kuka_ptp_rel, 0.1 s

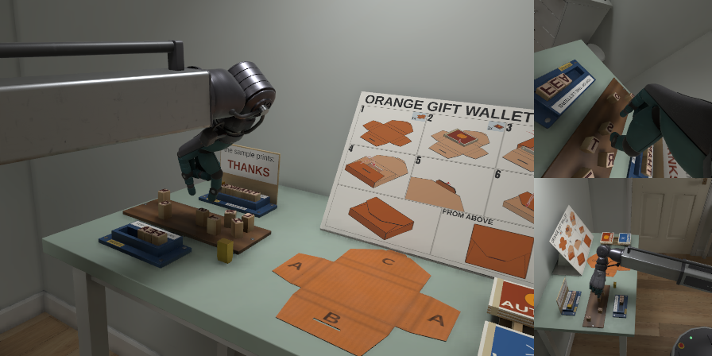R joints 27 93 271 38 -92 -103, 769 -234 77, 17 -4 -98, 26 97 0, 16, tips 15 23 122, 15 72 123, 6 36 86, -9 31 78, -18 32 70. Torso joints 582. Base. Camera 82 -575 343, 91 29 -29, 31 -95 6

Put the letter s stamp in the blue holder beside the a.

PTP_REL {A1 0.05, A2 -0.33, A3 4.2, A4 0.34, A5 -0.63, A6 -1.30}
GRIP(15.9)
